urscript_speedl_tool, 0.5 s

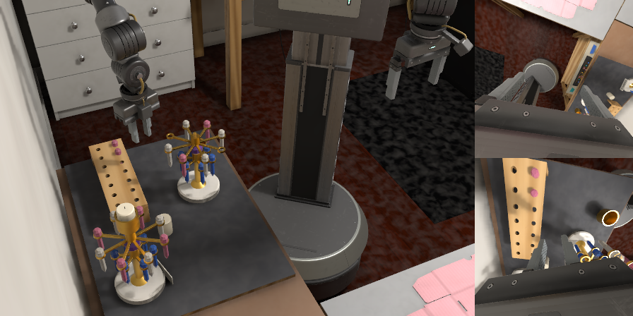R -260 924 1116, 1 100 0, 71 0 71, 30. L 381 673 981, 0 100 0, -88 0 -47, 110. Base. Camera 1116, 0 67 74, 100 0 0

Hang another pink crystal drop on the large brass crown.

speedl(in_tool([0.157, -0.046, 0.104, 0.00, 0.01, 0.07]), a=5) # right
rq_move(186) # right
speedl(in_tool([0.000, 0.000, 0.000, 0.00, 0.00, 0.00]), a=5) # left
rq_move(0) # left
set_base([0.000, 0.000, 0.000])
